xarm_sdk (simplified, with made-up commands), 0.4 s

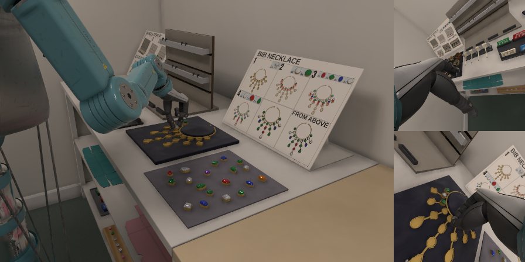R 473 -278 52, -1 0 -100, 94 -34 -1, 2, tips 16 34 125, 16 58 126, 7 44 67. L 372 283 238, 0 0 -100, -100 0 0, 96, tips 15 12 123, 21 -106 124, 4 -106 125. Base. Camera -297 -807 418, 80 47 -39, 51 -86 0
right.set_servo_cartesian([473.0, -278.4, 51.6, -179.7, 0.1, 70.3])
right.set_gripper_position(21)
right.move_thumb(15.6, 33.6, 124.7)
right.move_index(15.9, 58.3, 125.9)
right.move_middle(6.8, 43.8, 66.5)
left.set_servo_cartesian([372.1, 283.3, 238.3, 180.0, 0.1, -90.0])
left.set_gripper_position(850)
left.move_thumb(15.2, 12.0, 123.1)
left.move_index(21.2, -105.7, 124.2)
left.move_middle(4.1, -106.2, 125.3)
base.move(0.0, 0.0, 0.0)

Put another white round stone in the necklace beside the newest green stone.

right.set_servo_cartesian([497.8, -259.7, 37.2, -180.0, -0.1, 70.3])
right.set_gripper_position(0)
right.move_thumb(16.6, 41.6, 122.7)
right.move_index(16.7, 52.6, 124.5)
right.move_middle(6.7, 43.8, 66.4)
left.set_servo_cartesian([371.9, 283.2, 238.3, 180.0, 0.0, -90.0])
